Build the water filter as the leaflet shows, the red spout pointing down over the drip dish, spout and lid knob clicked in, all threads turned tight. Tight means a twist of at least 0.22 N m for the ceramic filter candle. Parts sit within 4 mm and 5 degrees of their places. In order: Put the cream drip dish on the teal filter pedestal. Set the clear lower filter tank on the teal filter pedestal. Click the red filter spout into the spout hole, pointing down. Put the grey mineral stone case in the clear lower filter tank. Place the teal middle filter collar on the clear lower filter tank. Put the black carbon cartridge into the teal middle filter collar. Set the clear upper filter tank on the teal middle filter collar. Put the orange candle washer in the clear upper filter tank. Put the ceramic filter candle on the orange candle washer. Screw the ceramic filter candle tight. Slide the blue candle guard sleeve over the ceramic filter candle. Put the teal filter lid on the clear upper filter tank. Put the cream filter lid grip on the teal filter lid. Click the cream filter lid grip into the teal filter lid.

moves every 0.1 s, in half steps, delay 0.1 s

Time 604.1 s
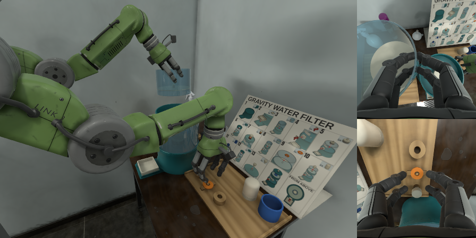C525 R525601356500600499412500453040t518472647i518528647m482528647r482472647e463537310 L497532423559579518531500405000t519505645i518494646m482495646r482506645e401523380

hold
R497500499500500500500
Le518520508
Le518520508
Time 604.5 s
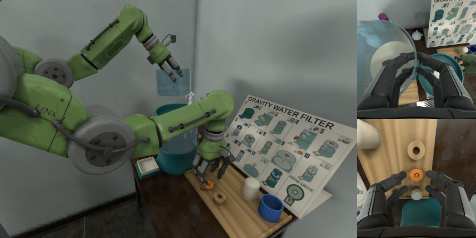C525 R526602356500600500411500454040t518472647i518528647m482528647r482472647e464537310 L497532423559579518530499405000t519505645i518494646m482495646r482506645e401523380

L499498498503500501500
hold
hold
hold
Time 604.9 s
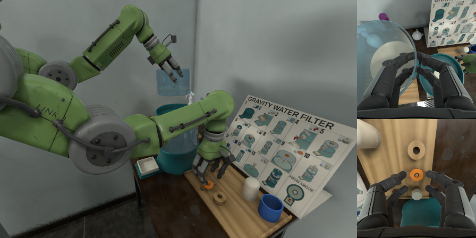C525 R526603356500600499411500454040t518472647i518528647m482528647r482472647e464537310 L497532423558579519530500405000t519505645i518494646m482495646r482506645e403525381

hold
R497498499 L496496500
hold
R498498501 L496498500
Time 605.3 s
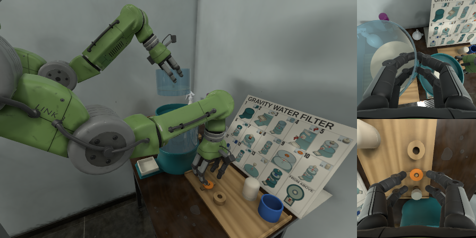C525 R525602356500600499411500454040t518472647i518528647m482528647r482472647e464537310 L497532423558579519530500405000t519505645i518494646m482495646r482506645e403525381

hold
R497498499
hold
L499496492
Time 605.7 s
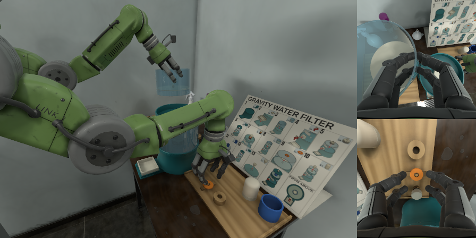C525 R525602356500600499411500454040t518472647i518528647m482528647r482472647e464537310 L496532423558579519530500405000t519505645i518494646m482495646r482506645e403525381

L500496480
Re503498501 L503498460e501510487
L505498435503500501500
L507496413505500502500
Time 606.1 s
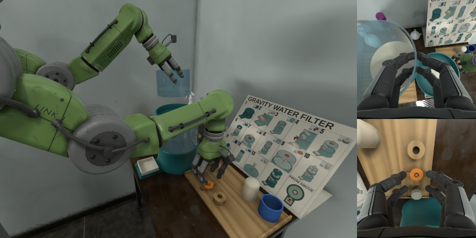C525 R525602356500600499411500454040t518472647i518528647m482528647r482472647e464537310 L497532417558579519530500405000t519505645i518494646m482495646r482506645e402526379

L511496396
L511498391503500501500
L511500396503500501500
L508504406503500501500
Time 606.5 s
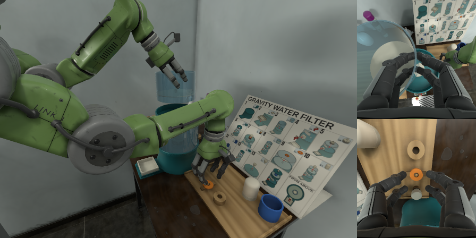C525 R525602356500600499411500454040t518472647i518528647m482528647r482472647e464537310 L500532395558579521531503405000t519505645i518494646m482495646r482506645e402526372

L508506421
L505508439
L502512458
L499518477
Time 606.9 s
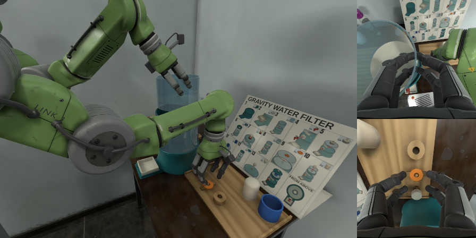C525 R525602356500600499411500454040t518472647i518528647m482528647r482472647e464537310 L503534379557579522531504405000t519505645i518494646m482495646r482506645e402526367

L497520493
L496514502
L496508506
L495504504
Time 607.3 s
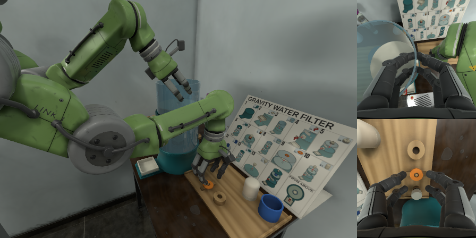C525 R525602356500600500411500454040t518472647i518528647m482528647r482472647e464537310 L503537378557579521531503405000t519505645i518494646m482495646r482506645e401528366

L494502502504500500500
L497504499507500501500
L498508494508500503500
L500510494508500503500
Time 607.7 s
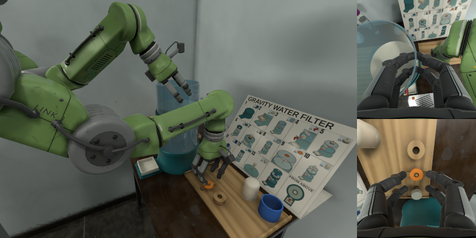C525 R525602356500600500411500454040t518472647i518528647m482528647r482472647e464537310 L502539378557579524531506405000t519505645i518494646m482495646r482506645e400528366

L498512494507500501500
L498514496
L497516497
L497516499
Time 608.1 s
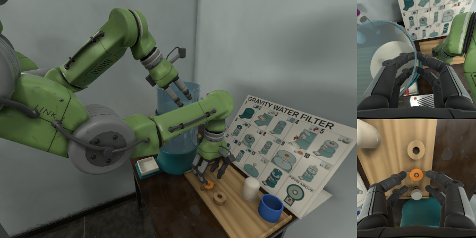C525 R525602356500600500411500454040t518472647i518528647m482528647r482472647e464537310 L503542377556579526531510405000t519505645i518494646m482495646r482506645e400529365

L497512499t499467475i500549453
L497508499
hold
hold
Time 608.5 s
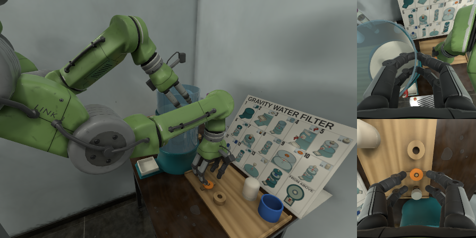C525 R525602356500600500411500454040t518472647i518528647m482528647r482472647e464537310 L503545377556579526531510405000t518505645i518494646m482495646r482506645e399530365

hold
hold
L496500502
hold
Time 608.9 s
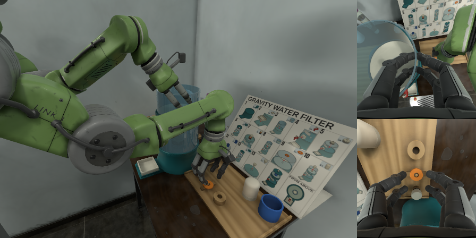C525 R525602356500600500411500454040t518472647i518528647m482528647r482472647e464537310 L503545377556579526531510405000t518505645i518494646m482495646r482506645e399530365

hold
hold
R498512501 L498500501t500481489i500530481m500531480r500471482
R498528501 Lt500501500i500501500m500501500r500499500
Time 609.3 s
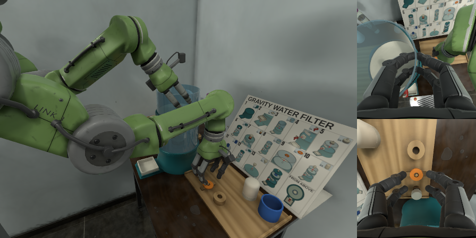C525 R525603356500600500411500454040t518472647i518528647m482528647r482472647e464537310 L503545377556579526531510405000t518505645i518494646m482495646r482506645e399530365

R498540501502500499500 Li500499500m500499500r500501500
R496542502 Lt500501500i500499500m500499500
R498530501 Lt500501499i500499499m500499499r500501499
R498514501 Lt500502499i500499499m500499499r500502499
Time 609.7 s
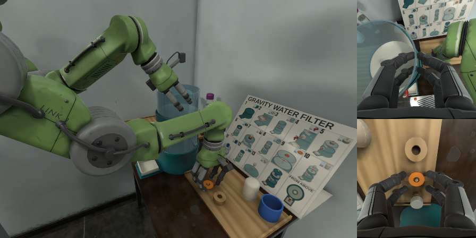C525 R525611357500600500411500454040t518472647i518528647m482528647r482472647e464538310 L503545377556579526531510405001t519508646i518491647m482492647r482509646e399530365

Lt500510500i500491499m500490499r500509500
L497498499t500515501i500484500m500482499r500516501
R497498499t500503500i500497500m500497500r500503500 Lt500511502i500488501m500485500r500512501
Rt500508500i500491500m500492500r500508500 Lm500493501
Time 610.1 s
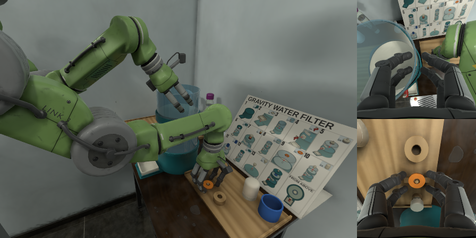C525 R525612357500600500411500454040t518472647i518528647m482528647r482472647e464539310 L503545377556579526531510405023t519520646i518480646m482480646r482519646e399530365

R497500499t500512500i500488500m500488500r500512500 Lt500502501
Rt500512500i500488500m500488500r500512500 Lt500501500
Rt500502499i500496499m500497499r500504499 Lm500501500
Rt500506497i500490496m500490496r500510496
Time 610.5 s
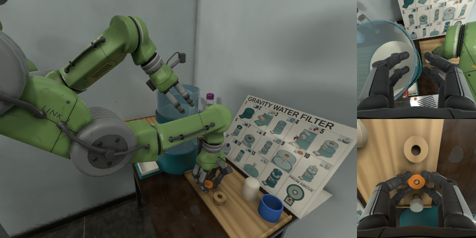C525 R525612357500600500411500454017t518484647i518517647m482517647r482483647e464539310 L503545377556579526531510405030t519523647i518477647m482476647r482523646e399530365

Rt500511495i500483493m500483493r500516493
Rt500513495i500482492m500482492r500518492
Rm500484493r500517493
Ri500484493 L496494500
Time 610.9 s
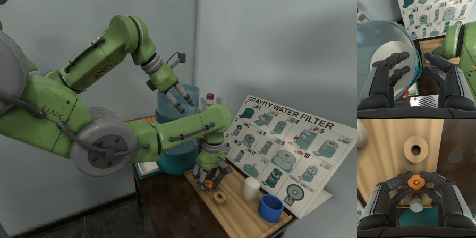C525 R525613357500600500411500454013t519486645i518514645m482515645r482485645e464539310 L503545377556579526531510405030t519523647i518477647m482477647r482523646e399530365

L496488500
Rm500485494r500517493 L492476497
Re501498502 L487460495e510494498
L482440492
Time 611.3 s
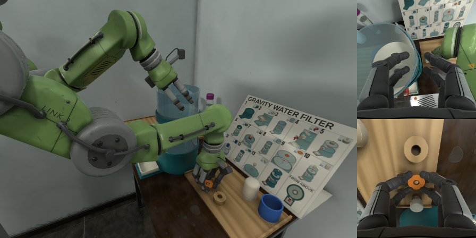C525 R525613357500600500411500454013t519486645i518514645m482514645r482485645e464539310 L502542377556579526531510405030t519523647i518477647m482477647r482523646e399529365

L479428496
L476426506499502498500
L474428520498506496500
L471438545497510493500
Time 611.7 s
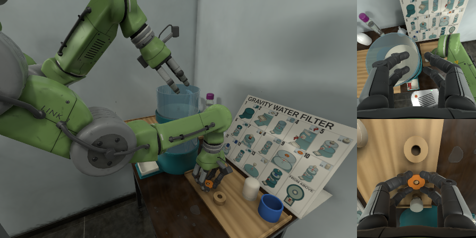C525 R525613356500600500411500454013t519486645i518514645m482514645r482485645e464538310 L498527377557578525529509405030t519523647i518477647m482477647r482523646e401526365

R498494501 L471450566496514491500
R498478501 L472462583495518489500
R498460501 L470472590494522485500t500503500i500497500m500497500r500503500
R499436503500498500500 L474484582493524483500t500508500i500491500m500492500r500508500e480516534
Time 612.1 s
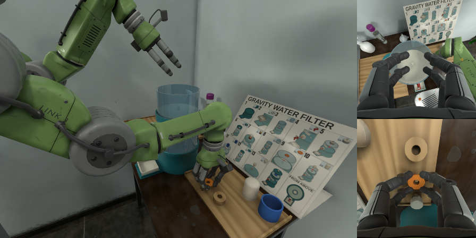C525 R525610357500600501411500454013t519486645i518514645m482514645r482485645e464538310 L492517392565574515518504402030t519523647i518477647m482477647r482523646e398524370

R500416504499496498500 L480494567495524483500t500513500i500486500m500487500r500513500
R500400506497494499500 L485506547494526481500t500516500i500483500m500483500r500517500
R501390508497492499500 L487514536492530480500t500517500i500482500m500482500r500518500
R502386510497490497500 L490520528492530480500t500518500i500482500m500481500r500519500
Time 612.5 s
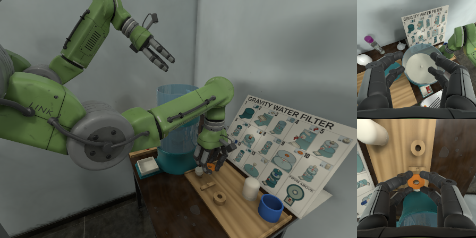C525 R526591358501600500413501451013t519486645i518514645m482514645r482485645e464536310 L488516405576565498499498400061t519539647i518461647m482462647r482538647e393527376

R501386508497490497500 L490524524493530479500t500518500i500482500m500482500r500518500
R501386508497492499500 L491528521493530477500t500517500i500482500m500482500r500518500
R500386511497492499500 L489534520491530478500t500516500i500482500m500482500r500518500
R498388516497492499500e515426520 L488538518492530480500t500516499i500482498m500482498r500518498e497510508
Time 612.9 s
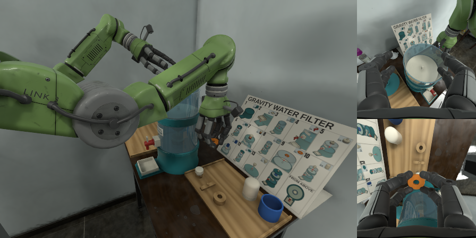C525 R526567360504600499416503446013t519486645i518514645m482514645r482485645e466527313 L487522410583551476475494403107t519562647i518439647m482439648r482561647e389531379

R493392520498490501500e509450511 L486542514492530480500t500516496i500483495m500483495r500517495e500514520
R485400528500488500500t498511495i501485494m501485494r501517493 L484548513493532477500t500516492i500483491m500483491r500517491
R480408541501488502500i501485494m501485494r501517493 L483556511493532479500t500517489i500483489m500483489r500517489
R469410552501486502500i501485494m501485494r501517493 L483554511492530480500i500488492r500512492
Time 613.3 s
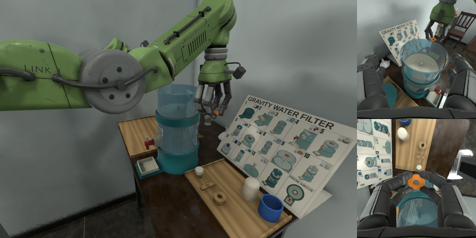C525 R524544365505600499421503439013t519486645i518514645m482515645r482485645e468514317 L484531412581535454453495412126t519583641i518417641m482417641r482583641e388534383

R460418560502484504500i501485494m501485494r501517493 L482556510492528480500
R455432564502484504500i501485494m501484494r501517493e494418528 L486548508492526482500e508504518
R453450565503482503500i501485494m501484494r501517493 L488538507494520485500
R450480562502482504500i501484494m501484494r501517493 L491528504496516491500
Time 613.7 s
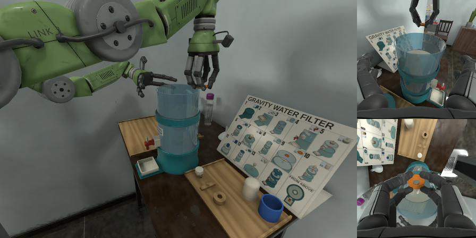C525 R516528379503600500428502430013t519486645i518514645m482515646r482485645e467495323 L480542414575521437436498423126t519592635i518408635m482408635r482592635e390536389

R446510557502482504500i501484493m501484493r501517493 L494518500500510494500
R443542552502482504500i501484493m501484493r501517493e483524522
R444564547501482502500i501484493m501483493r501517493e480536519 L498500496e501500502
R453576537501484502500i501484493m501484493r501517493e482542514 Le501496502
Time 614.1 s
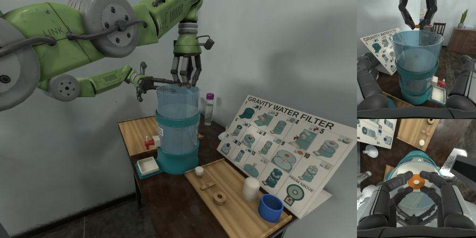C525 R504533391500600501439501421013t519486645i518514645m482515646r482485645e464494329 L479545415571517432431500428126t519592635i518408635m482408635r482592635e392535392

R465576525500488500500i501484493m501484493r501517493
R480564510i502484493m502484493r502517493
R494544500i502484493m502484493r502517493
R499522498i502484493m502484493r502517493
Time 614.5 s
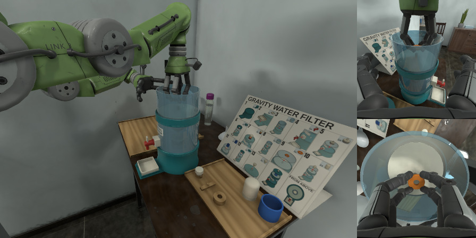C525 R497548397500600500444500417012t519486645i518514645m482515646r482485645e461503331 L479545415571517432431500428126t519592635i518408635m482408635r482592635e392535392

Ri502484493m502484493r502517493
R500498496i502484493m502484493r502517493
Rt499510496i502484494m502484493r502517493
Ri502484494m502484493r502517493
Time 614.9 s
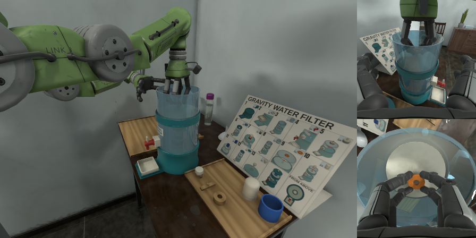C525 R498550396500600500444500417012t519486645i518514645m482515645r482485645e461505331 L479545415571517432431500428126t519592635i518408635m482408635r482592635e392535392

Ri502484493m502484493r502517493
Ri502484493m502484493r502517493
R501500497i502484493m502484493r502517493 L500498496
Ri502484493m502484493r502517493
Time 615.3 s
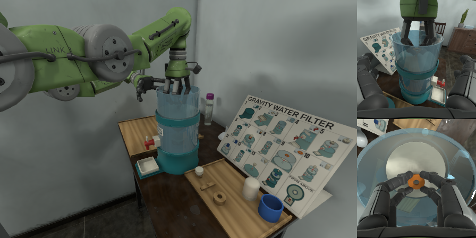C525 R498550396500600500444500417013t519486645i518514646m482515645r482485645e461505331 L479545415571517432431500427126t519592635i518408635m482408635r482592635e392535392

Ri502484493m502484493r502517493
R498498496i502484493m502484493r502517493
Ri502484494m502484494r502517493
Ri502485494m502484494r502517493
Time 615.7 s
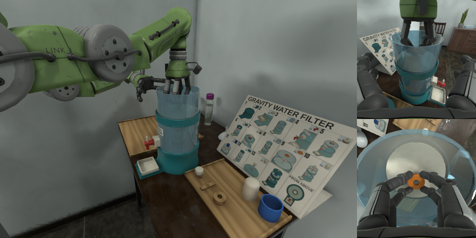C525 R498550396500600500444500417012t519486645i518514645m482515645r482485645e461505331 L479545415571517432431500427126t519592635i518408635m482408635r482592635e392535392

Ri502484493m502484493r502517493
R501502497i502484493m502483493r502517493 L501500497
R502502499501500502500i502484493m502483493r502517493
R500508500i502484493m502484493r502517493
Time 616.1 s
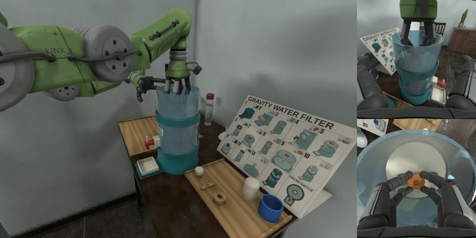C525 R498550396500600500444500417012t519486645i518514646m482515646r482485645e461505331 L480546414571517432431500428126t519592635i518408635m482408635r482592635e392535392

R499516498i502484493m502484493r502517493
R499520498i502484493m502484493r502517493
R499520498i502484493m502484493r502517493
R498514496t499505498i501492497m501492497r501509497
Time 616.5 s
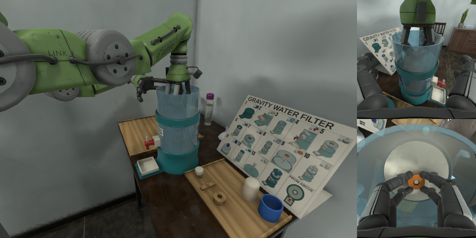C525 R498554397499600500444500417012t519486645i518514645m482515645r482485645e461507331 L480546414571517432431500427126t519592635i518408635m482408635r482592635e392535392

R498506496t499500500i500499500m500499500r500501500
Rt500499500i500501500m500501500r500499500
Rt500499500i500501500m500501500r500499500
Rt500498500i500502500m500502500r500499500
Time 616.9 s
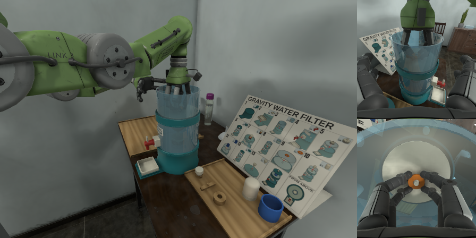C525 R498555397500600500444500417016t519484646i518516646m482517646r482483646e461508330 L480545414571517432431500427126t519592635i518408635m482408635r482592635e392535392

Rt500498500i500502500m500502500r500498500
Rt500492500i500509500m500508500r500492500
Rt500492500i500511500m500509500r500490500
Ri500511500r500490500
